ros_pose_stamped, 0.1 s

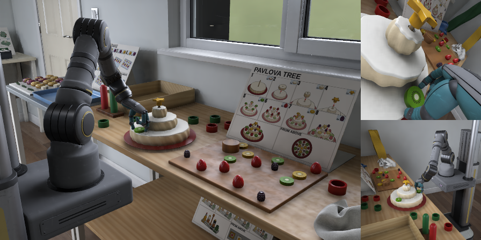R 413 204 64, 0 0 -100, 35 -94 0, 28, tips 12 11 104, 12 67 105, 5 37 62. Base. Camera -300 -832 515, 63 71 -32, 75 -67 -1
pose: {position: {x: 0.4133, y: 0.2042, z: 0.0637}, orientation: {x: 0.984, y: 0.177, z: 0.002, w: 0.000}}
gripper: {position: 0.0285}
thumb: {thumb_x: 0.0122, thumb_y: 0.0110, thumb_z: 0.1042}
index: {index_x: 0.0124, index_y: 0.0674, index_z: 0.1052}
middle: {middle_x: 0.0051, middle_y: 0.0367, middle_z: 0.0621}
base: {forward: 0.0000, left: 0.0000, turn_left: 0.000}

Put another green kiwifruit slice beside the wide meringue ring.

pose: {position: {x: 0.4142, y: 0.2025, z: 0.0752}, orientation: {x: 0.985, y: 0.172, z: 0.002, w: 0.001}}
gripper: {position: 0.0291}
thumb: {thumb_x: 0.0123, thumb_y: 0.0112, thumb_z: 0.1042}
middle: {middle_x: 0.0051, middle_y: 0.0367, middle_z: 0.0622}
base: {forward: 0.0002, left: 0.0000, turn_left: 0.000}
